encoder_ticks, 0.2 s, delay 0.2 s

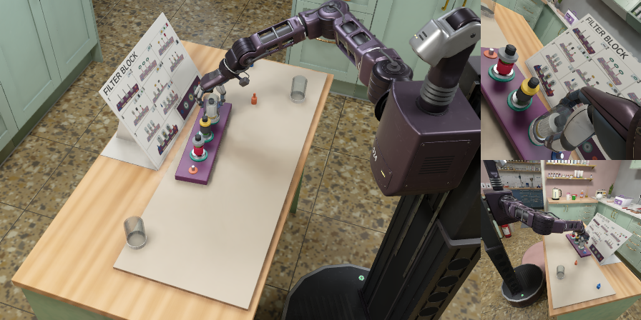R joints 86 84 -105 95 -106 36 -159, 458 -458 103, 0 0 -100, 100 -4 0, 46, tips 12 9 105, 20 67 105, 5 67 106, -9 34 55, -18 33 50. Torso joints 686. Base. Camera 562 749 1168, -11 -67 -74, -99 13 4
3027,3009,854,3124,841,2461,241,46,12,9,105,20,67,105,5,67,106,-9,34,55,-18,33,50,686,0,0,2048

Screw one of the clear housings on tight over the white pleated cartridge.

3006,2993,857,3155,672,2517,522,28,16,43,96,19,50,103,4,51,101,-9,34,52,-18,33,48,686,0,0,2048
